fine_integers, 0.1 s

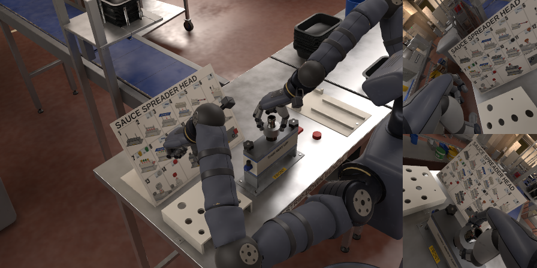R 401 64 188, -1 0 -100, 92 39 -1, 43, tips 14 17 124, 24 75 125, 5 75 125, -10 43 56, -22 42 51. L 462 364 248, 0 0 -100, -100 -9 0, 29, tips 16 -16 107, 16 -78 108, 6 -43 74, -10 -40 66, -22 -39 60. Base. Camera -195 908 1070, 55 -51 -66, -73 -68 -9
40112,6445,18775,-17249,-26139,35,4295,1366,1713,12419,2372,7522,12546,543,7495,12541,-983,4326,5552,-2220,4155,5067,46176,36423,24775,23142,-21230,-24,2929,1602,-1620,10681,1624,-7763,10764,645,-4334,7400,-991,-4020,6614,-2160,-3869,5983,0,0,0

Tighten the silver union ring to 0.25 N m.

40057,6523,18858,-23115,-21288,-51,2848,1953,5281,11321,2176,5624,12117,609,5690,11943,-994,4272,5562,-2180,4159,5098,46116,36431,24787,23157,-21205,-20,2965,1605,-1565,10677,1627,-7715,10725,573,-4398,7374,-991,-4019,6621,-2127,-3859,5925,-4,5,2
